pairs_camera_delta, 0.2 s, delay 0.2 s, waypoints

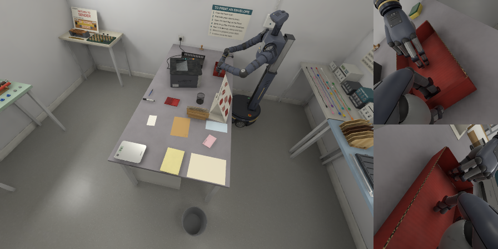R 454 -778 2138, -31 53 79, -25 76 -61, 86, tips 15 -5 124, 22 93 126, 6 98 125, -9 41 66, -21 39 60. L 417 -646 2016, -7 62 78, -23 76 -61, 4, tips 15 -40 122, 24 -59 125, 6 -59 125, -10 -42 60, -21 -40 54. Base. Camera 1189, 6 -62 -78

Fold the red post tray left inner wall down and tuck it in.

R: position x=-2 y=+14 z=+19 rotation rx=+3.2 ry=+1.6 rz=-0.2 grip=+9 thumb thumb_x=+1 thumb_y=+1 thumb_z=-1 index index_x=+4 index_y=+17 index_z=-4 middle middle_x=+0 middle_y=+0 middle_z=+0 | L: position x=-2 y=+9 z=+11 rotation rx=+4.4 ry=+1.4 rz=-0.4 grip=-4 thumb thumb_x=+4 thumb_y=-18 thumb_z=-7 index index_x=-2 index_y=+13 index_z=-5 middle middle_x=+0 middle_y=+10 middle_z=-5 ring ring_x=+0 ring_y=-1 ring_z=-2 little little_x=+0 little_y=-1 little_z=-2 | base forward=+0 left=+0 turn_left=+0.1
